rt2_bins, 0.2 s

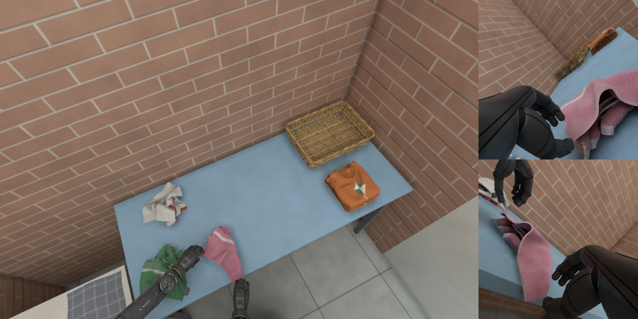R 345 71 40, 55 -4 -83, 83 -5 55, 25, tips 13 21 104, 17 59 105, 3 59 105, -10 59 102, -23 61 92. L 474 236 80, 37 -29 -88, -70 54 -47, 26, tips 13 -20 104, 18 -58 105, 3 -59 105, -10 -60 102, -23 -61 92. Base. Camera 190 -17 1328, 53 4 -85, -5 -100 -7

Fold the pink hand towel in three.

0 129 130 122 128 124 128 172 128 128 128 128 128 128 128 128 128 128 128 128 128 128 128 130 131 121 122 121 125 172 128 128 128 128 128 128 128 128 128 128 128 128 128 128 128 128 128 128
